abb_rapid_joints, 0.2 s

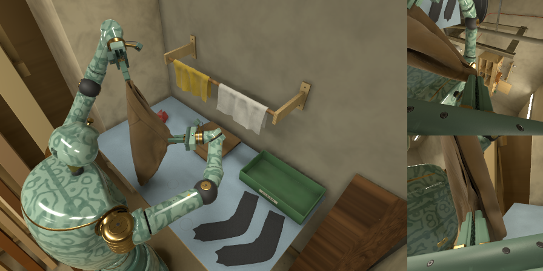R joints 93 19 -87 62 -44 111 -125, 456 5 357, -68 73 -8, 73 68 0, 4. L joints 127 26 -55 60 -79 130 -170, 371 99 679, -31 -79 -53, -20 -49 85, 3. Torso joints 350. Base. Camera 29 -680 1158, 48 52 -70, 72 -70 -2
T_ROB_R: MoveAbsJ [93.1,19.5,-86.8,61.6,-44.4,110.6,-125.4], vmax, fine, tool0;
T_ROB_R: g_MoveTo 3.6;
T_ROB_L: MoveAbsJ [126.9,26.4,-54.7,59.9,-78.8,130.1,-170.2], vmax, fine, tool0;
T_ROB_L: g_MoveTo 2.7;
Set_torso [350.2];
Set_base [0.0,0.0,0.0];

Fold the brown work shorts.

T_ROB_R: MoveAbsJ [94.5,21.3,-86.9,64.0,-44.5,108.0,-122.9], vmax, fine, tool0;
T_ROB_R: g_MoveTo 5.5;
T_ROB_L: MoveAbsJ [126.9,28.1,-54.9,61.5,-79.3,129.3,-167.4], vmax, fine, tool0;
T_ROB_L: g_MoveTo 5.3;
Set_base [0.1,0.0,0.0];
